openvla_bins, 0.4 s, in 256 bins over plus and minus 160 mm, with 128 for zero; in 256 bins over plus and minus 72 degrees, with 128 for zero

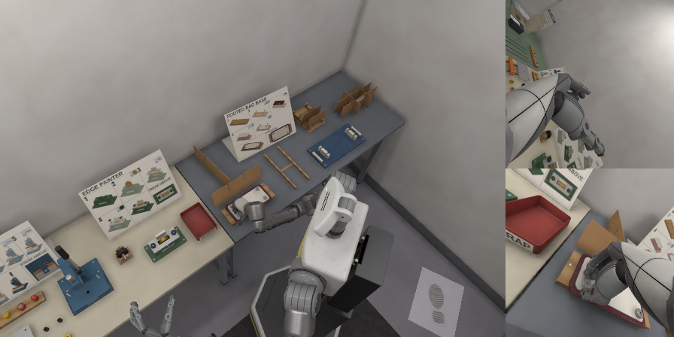R -70 234 1856, -5 55 83, -57 -70 43, 26, tips 15 30 134, 26 71 135, 7 72 135, -11 43 71. L -326 439 1187, -18 -91 37, 98 -14 12, 104, tips 9 10 133, 25 -112 135, 7 -113 135, -11 -113 131. Base. Camera 1735, 4 -54 -84

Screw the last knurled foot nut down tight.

130 91 110 126 130 126 63 128 128 128 128 128 128 128 128 128 128 128 128 128 128 128 128 128 128 255 128 128 128 128 128 128 128 128 128 128 128 128 128 128 128
